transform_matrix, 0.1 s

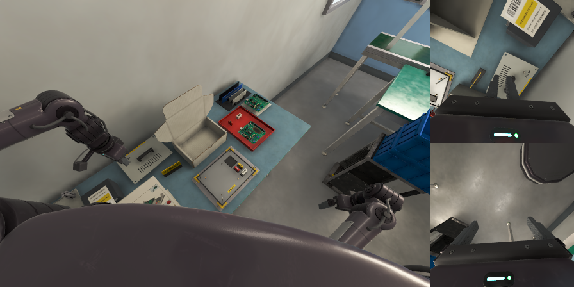R 317 -467 49, 0 0 -100, 0 100 0, 110. L 317 411 191, 0 0 -100, 21 98 0, 15. Base. Head 10 58. Camera 121 13 743, 52 9 -85, 17 -99 0
right matrix: -1.000 0.000 -0.002 0.317 0.000 1.000 0.000 -0.467 0.002 0.000 -1.000 0.049; gripper: 0.110
left matrix: -0.977 0.212 0.004 0.317 0.212 0.977 -0.004 0.411 -0.005 -0.003 -1.000 0.191; gripper: 0.015
base: 0.000 0.000 0.000
head: 0.173 1.011

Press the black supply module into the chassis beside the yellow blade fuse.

right matrix: -1.000 0.000 -0.002 0.317 0.000 1.000 -0.001 -0.467 0.002 -0.001 -1.000 0.049
left matrix: -0.995 -0.100 0.004 0.290 -0.100 0.995 -0.004 0.466 -0.004 -0.004 -1.000 0.185; gripper: 0.055
head: 0.172 1.011
